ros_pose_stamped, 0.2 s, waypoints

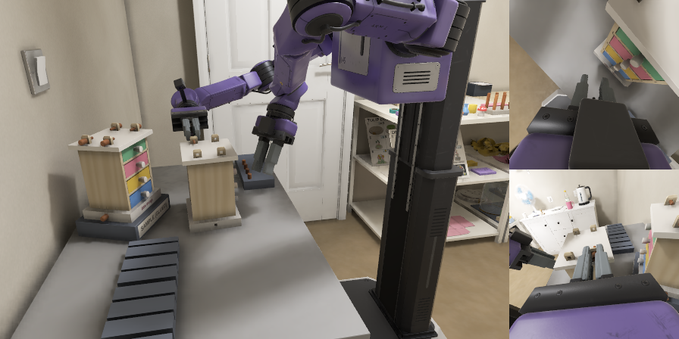R 557 59 194, -9 98 -17, 100 9 0, 11. L 395 135 117, 38 33 -86, 66 -75 0, 24. Base. Camera 520 936 428, -12 -92 -36, -99 14 -3
right_pose: {position: {x: 0.5567, y: 0.0590, z: 0.1944}, orientation: {x: -0.517, y: -0.563, z: -0.435, w: 0.476}}
right_gripper: {position: 0.0114}
left_pose: {position: {x: 0.3946, y: 0.1350, z: 0.1174}, orientation: {x: -0.904, y: -0.338, z: -0.244, w: 0.092}}
left_gripper: {position: 0.0242}
base: {forward: 0.0000, left: 0.0000, turn_left: 0.000}

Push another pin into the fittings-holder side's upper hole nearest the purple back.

right_pose: {position: {x: 0.5570, y: 0.0592, z: 0.1945}, orientation: {x: -0.517, y: -0.563, z: -0.435, w: 0.476}}
right_gripper: {position: 0.0264}
left_pose: {position: {x: 0.3946, y: 0.1351, z: 0.1173}, orientation: {x: -0.904, y: -0.338, z: -0.244, w: 0.092}}
base: {forward: 0.0001, left: 0.0000, turn_left: 0.000}
